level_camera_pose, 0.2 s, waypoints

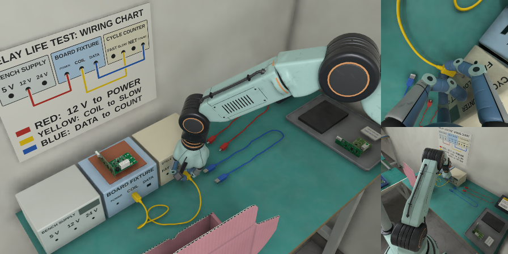R -6 837 727, -8 99 11, -62 -14 77, 20, tips 0 28 102, 12 2 143, -12 3 143. Base. Camera 1681, 0 67 74, 100 0 0
R499709432492599511438486577020t500500500i500500500m500500500 B500500500

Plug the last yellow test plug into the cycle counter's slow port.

R497709434471588537444453568016t500500501i478500488m522498488
